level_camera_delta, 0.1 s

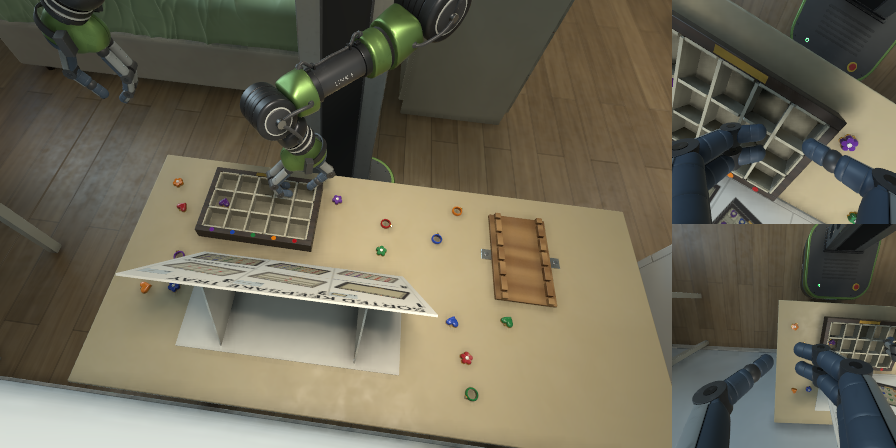R -379 476 521, 0 100 0, 100 0 2, 22, tips 0 -20 146, 12 19 146, -12 19 146. L -59 681 453, -13 99 -9, 95 15 28, 34, tips 0 26 129, 12 -25 131, -12 -25 131. Base. Camera 730, 3 88 48, 100 -3 0

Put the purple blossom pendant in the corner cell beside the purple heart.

R500500500500500500501t500501500i500500500m500500500 L540501504501447509499t500500500i500500500m500500500 B500500500
